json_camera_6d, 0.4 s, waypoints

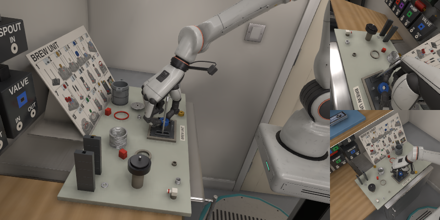R -8 41 801, 1 82 58, -85 31 -42, 13, tips 18 40 156, 30 87 157, 9 64 99, -14 59 88, -31 58 79. Base. Camera 1342, 12 -85 -51
{"arm": {"position": [-0.008, 0.041, 0.801], "rotation": [0.523, 0.488, -0.699, -0.852, 0.309, -0.422], "gripper": 0.013, "thumb": [0.018, 0.040, 0.156], "index": [0.030, 0.087, 0.157], "middle": [0.009, 0.064, 0.099], "ring": [-0.014, 0.059, 0.088], "little": [-0.031, 0.058, 0.079]}, "base": [0.000, 0.000, 0.000]}

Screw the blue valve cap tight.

{"arm": {"position": [-0.007, 0.042, 0.801], "rotation": [0.525, 0.490, -0.696, -0.851, 0.313, -0.422], "gripper": 0.016, "thumb": [0.024, 0.037, 0.155], "index": [0.025, 0.091, 0.157], "middle": [0.009, 0.064, 0.098], "ring": [-0.014, 0.059, 0.088], "little": [-0.031, 0.058, 0.079]}, "base": [0.000, 0.000, -0.001]}
